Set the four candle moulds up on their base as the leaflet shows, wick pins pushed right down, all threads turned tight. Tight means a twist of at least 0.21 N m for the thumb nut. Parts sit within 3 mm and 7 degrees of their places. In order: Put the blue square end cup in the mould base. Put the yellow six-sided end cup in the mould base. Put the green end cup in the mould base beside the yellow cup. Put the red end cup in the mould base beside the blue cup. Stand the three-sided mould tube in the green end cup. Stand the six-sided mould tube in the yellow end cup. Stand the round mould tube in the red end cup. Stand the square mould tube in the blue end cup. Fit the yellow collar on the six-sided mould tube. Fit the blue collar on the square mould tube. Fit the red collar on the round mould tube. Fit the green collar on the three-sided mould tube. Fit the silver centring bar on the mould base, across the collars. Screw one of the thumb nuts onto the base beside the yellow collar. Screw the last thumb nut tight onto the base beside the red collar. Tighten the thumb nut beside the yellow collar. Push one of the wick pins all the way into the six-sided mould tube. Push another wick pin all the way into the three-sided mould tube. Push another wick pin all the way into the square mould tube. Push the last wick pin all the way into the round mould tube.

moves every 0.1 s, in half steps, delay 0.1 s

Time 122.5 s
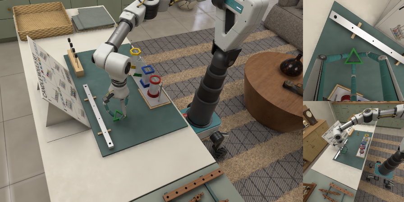C546 R485706424499600500456500590034t500477699i520512699m480512700e508614509

R534424621502522499500
R537434629502522499500
R538444633501522497500
R540450637501522497500
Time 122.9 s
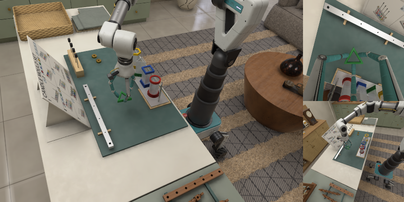C546 R489693442499600499466500594034t500477699i520512699m480512700e499601529

R539458639502522499500
R540464641503522498500
R540470641503522498500
R540474641503522498500e505468638
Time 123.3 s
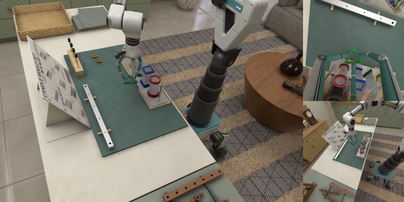C546 R495685464499600499478501598033t500477699i520512699m480512700e495593551

R540482641502522499500
R540486641502522499500
R539498639502524499500
R538508633502524499500
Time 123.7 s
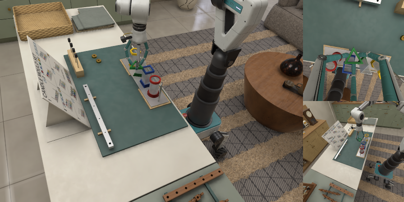C546 R501682487499600499490501600033t500477699i520512699m480512700e497590573

R532522606502522499500
R524534576502520499500
R515530541
hold
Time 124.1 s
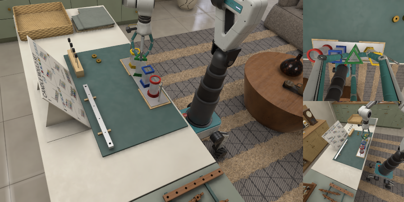C546 R506684505499600499503501600033t500477699i520512699m480512700e501592591

R506508506
hold
hold
hold
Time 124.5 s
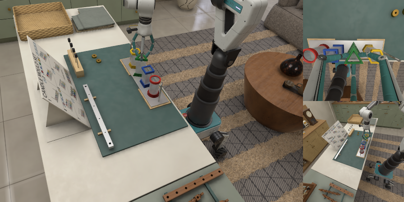C546 R507686508500600500506500600033t500477699i520512699m480512700e502593593

R502502499
R503506498501500502500
R503510498502498503500e500492500
R503514498
R502514499
R502516499
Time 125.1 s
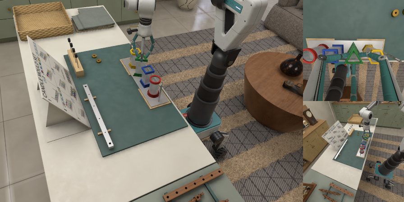C546 R507687508499600501505499600033t500477699i520512699m480512700e501592592

R502516499
R503514498
R503514498t500515496i477488491
hold
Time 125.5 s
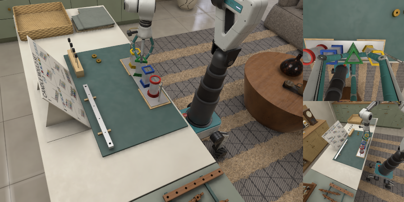C546 R507690508499600501505499600033t500477699i520512699m480512700e501593591

hold
hold
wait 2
Rt500509498i487493496m513492496
Rt500502500i498499500m502499500
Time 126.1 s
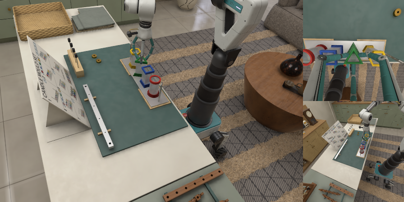C546 R507690508499600501505499600033t500477699i520512699m480511699e501593591

Rt500499500i501500500m499500500
Rt500499500i501501500m499501500
Rt500498500i501501500m499501500
Rt500498500i502501500m498501500
Rt500494500i505503500m494503500
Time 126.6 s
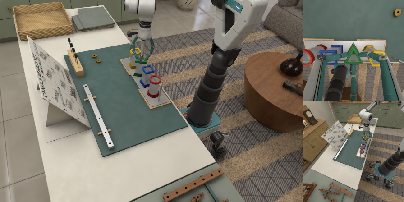C546 R507691508499600501505499600039t500474699i522514699m478513700e501594591

Ri505502500
hold
hold
R502494499
R502474499
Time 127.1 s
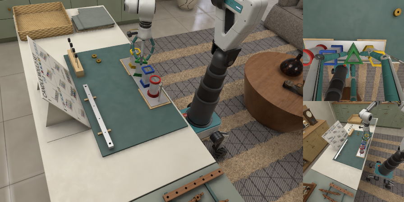C546 R507691508499600501505499600050t500469699i527516700m472516700e501594591

R502448499499500498500t500499500
R503420501
R503406501499500498500
R504412499499500498500e516460521
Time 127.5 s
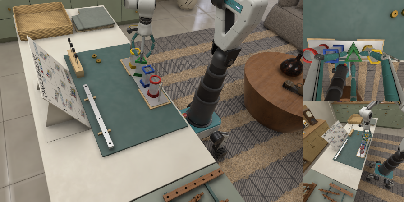C546 R507684508499600501505500600051t500468699i527516700m472516700e502591593

R503428498
hold
R502480499
hold
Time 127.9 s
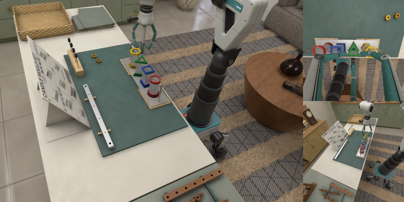C546 R507672508500600500505500600051t500468699i527516700m472516700e504586595

hold
hold
hold
B501502500
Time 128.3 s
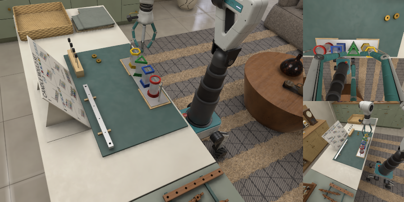C546 R507671508500600500505500600051t500468699i527516700m472516700e504586595

B505508500
B509514500
B509513500
hold
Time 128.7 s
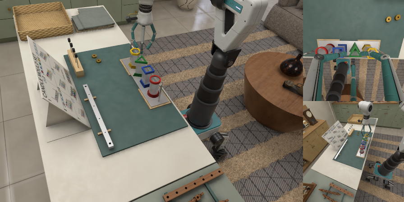C546 R506671504500600500505500600051t500468699i527516700m472516700e503586591

hold
hold
hold
hold
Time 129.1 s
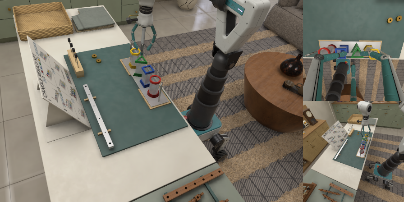C546 R506671502500600500505500600051t500468699i527516700m472516700e503586590

hold
hold
hold
hold
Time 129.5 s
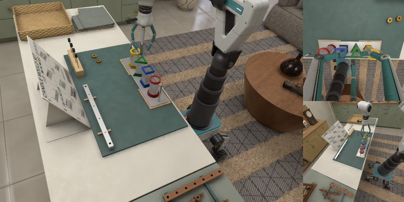C546 R506671503500600500505500600051t500468699i527516700m472516700e503586590

hold
hold
R490498481500474500500t500496500i504502500m496502499
R478496459500448500500t500490500i509505500m492505499
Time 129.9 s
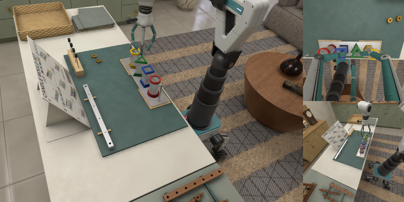C546 R506671502500600500504500600051t500468699i527516700m472516700e503586589

R458500429500426500500t500489500i511506500m490506500
R444506408500416500500t500492500
R434516393500412500500e472508403
R429522386498412501500e475510394
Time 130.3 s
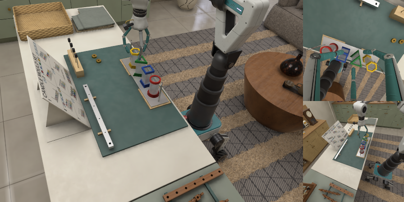C546 R499671492500600500466500594075t500456699i538522700m462522700e500586581

R428528384498414501500
R428532384498418501500
R427534383498420501500
R428538384498420501500
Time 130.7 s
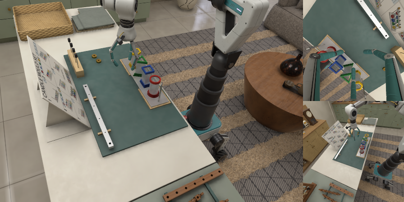C546 R487675474501600500428500569076t500456699i539522700m462522700e496589563

R428542384498420504500
R431548388498420504500
R432554389497420502500
R433560391498422501500
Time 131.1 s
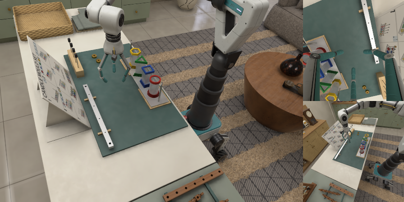C546 R475682455501600500405501532076t500456699i539522700m462522700e495596543

R435568394498422501500
R438576399499422503500
R445586409498422504500
R454594423498428504500
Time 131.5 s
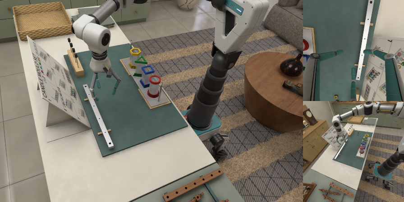C546 R464692439502600501401502489076t500456699i539522700m462522700e499606522

R469592449498440504500
R483580471499456503500
R492554488499474503500
hold
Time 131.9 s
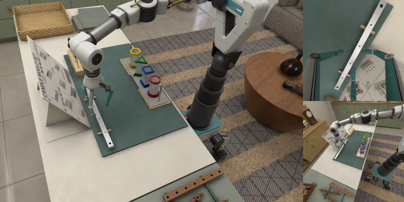C546 R458706430501600500409501459076t500456699i539522700m462522700e508618504

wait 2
R504502499
hold
R504502499
R504512499
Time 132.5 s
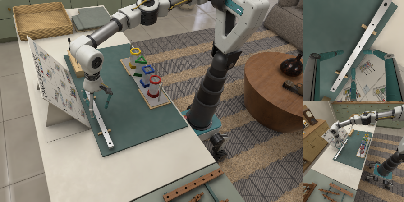C546 R458708430500600500410500456076t500456699i539522700m462522700e510620502

R504524499
R504530499
R504528499
R503520501
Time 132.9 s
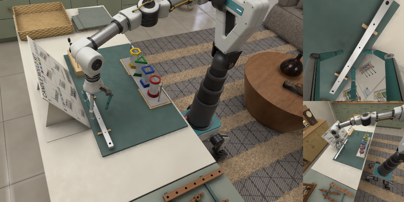C546 R458711430500600500410500456076t500456699i539522700m462522700e511622500

hold
hold
Rt500503500i497499500m503499500
Rt500505500i496498500m505498500
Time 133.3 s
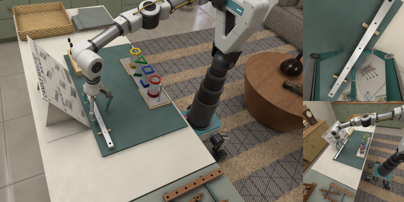C546 R458714430500600500410500456076t500456699i539522700m462522700e512624499

Ri496498500
Rt500505500i496497500m504497500
Rt500505500i496497500m504497500
Rt500505500i496497500m504497500
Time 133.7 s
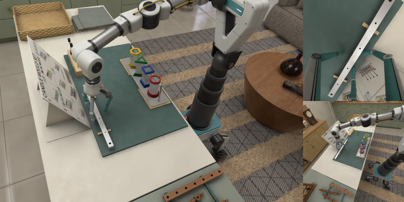C546 R458714430500600500410500456066t500461699i534520700m466520700e512624499

Rt500505500i495498500m505497500
Rt500505500i495498500m505497500
Rt500505500i495498500m505497500
Rt500505500i496497500m505497500
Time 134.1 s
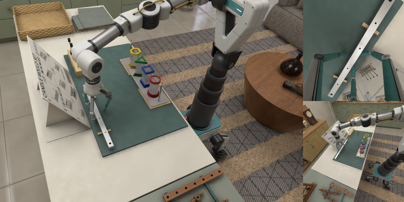C546 R458714430500600500410500456053t500468699i529517700m471517700e512624499

Rt500505500i496497500m505497500
Rt500505500i496497500m505497500
Rt500504500i495497500m505497499
Rt500504500i495497499m505496499
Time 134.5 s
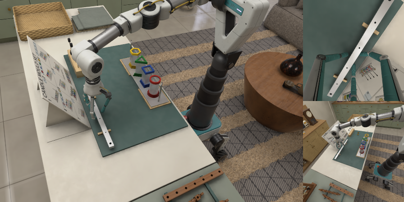C546 R458714430500600500410500456041t500474699i524514700m477514700e512624499

Rt500504500i495497499m501499499
Rt500504500i496497500m499500500
Rt500504500i497498500
Rt500499500i496497500
R504500502i496497500
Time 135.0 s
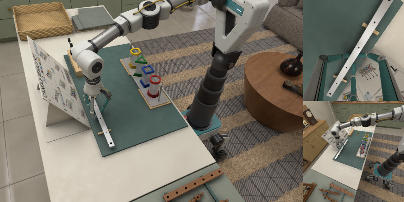C546 R458714430500600500410500456032t500479700i519512700m479513699e512624499

Ri496496500
Ri495496500
Ri499498499
Rt500507498i492494497m508495498
Rt500515495i484490493m517490494
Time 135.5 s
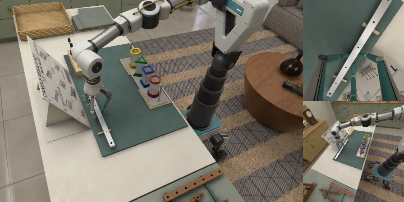C546 R458714430500600500410500456031t500477700i515510700m479512699e512624500

Rt500520494i478486491m522487492
Rt500519494i484486492m515490494
Rt500521493i490485494m508489496
Rt500519494i487486493m510490495
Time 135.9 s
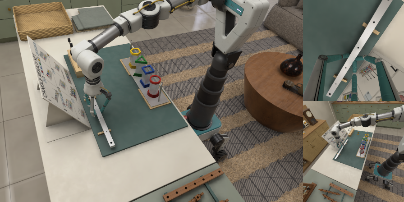C546 R458714430500600500410500456015t500479699i504509697m493509696e512624500

hold
hold
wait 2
R506498501
hold
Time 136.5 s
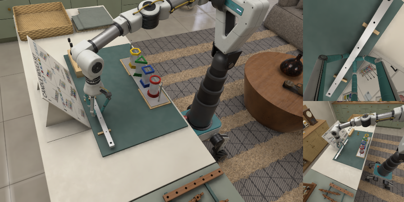C546 R458714430500600500410500456015t500479699i503509697m493509696e512624500

hold
Ri489486494m509489496
hold
hold
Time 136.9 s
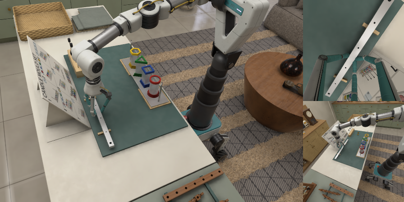C546 R458714430500600500410500456015t500479699i503509697m493509696e511623500

R505474504
R509448506
R519418521
R534400540501498497500
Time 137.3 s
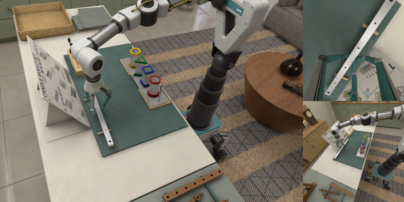C546 R459710430500600500410500456015t500479699i503509697m493509696e510621502

R550398565
R564404582e442414627
R574418595
R581428600502500496500i490485494m510489495
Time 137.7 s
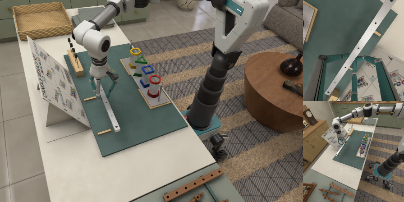C546 R466694440500600500411500455015t500479699i503509697m493509696e500609519

R586440604
R587446606
R587452606502498496500
R586456609
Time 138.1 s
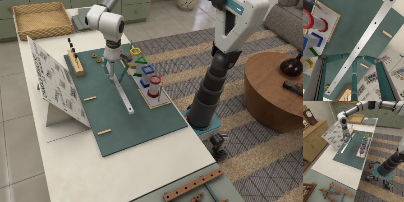C546 R479685456501600500411501455014t500479699i503509697m493508696e495599540

R587460610502498496500
R588464612504500495500e505470612
R590468611
R590472611504500495500
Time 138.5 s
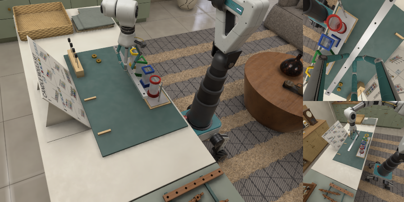C546 R492678474502600501411503455014t500479699i503509697m493508696e494595559

R588478607
R583486604502498496500i491484494
R569498586
R553510566e517502563
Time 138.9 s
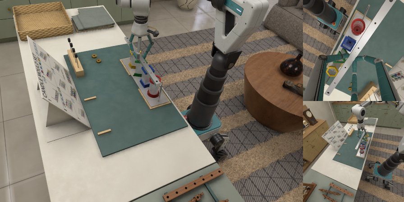C546 R506675491504600502411504454014t500479699i503508697m493508696e497592576

R533510538e512498540
R518508517
hold
R504500499
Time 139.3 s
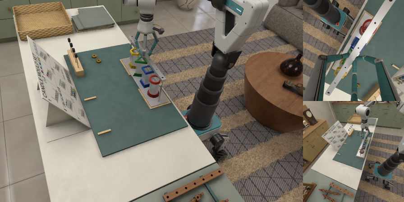C546 R511676498505600502411505454014t500479699i503508697m493508696e499593583

hold
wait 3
R501500497
R501502497
hold
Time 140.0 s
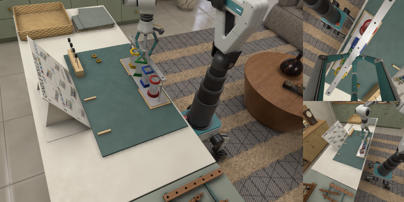C546 R511677498505600502411505454014t500479699i503508697m493508696e499593583

hold
Ri491483493
hold
hold
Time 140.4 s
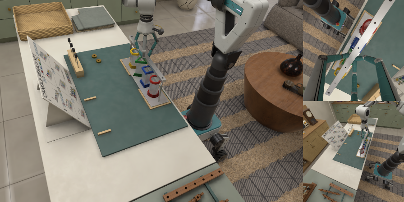C546 R511677497505600502411505454014t500479699i503508697m493508696e499593583

R504506499
R503512498501498502500
R503518498
R502518499
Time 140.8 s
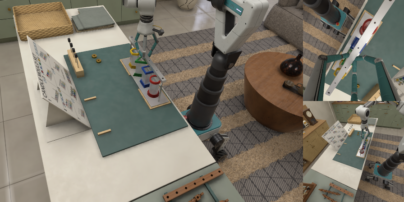C546 R511678497505600502412505454014t500479699i503508697m493508696e499593583

R502518499
R503518501
R504518499
R503516498m509488495
